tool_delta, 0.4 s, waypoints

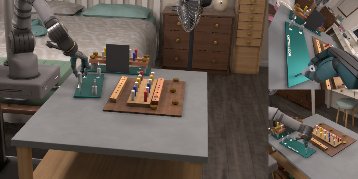R -210 565 1727, 0 100 0, 73 0 68, 11, tips 13 27 104, 18 51 105, 3 50 105. Base. Camera 662, 1 34 94, 100 -2 0

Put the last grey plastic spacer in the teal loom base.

R500499533500500500489t500505499i500496499m501498499 B500500500
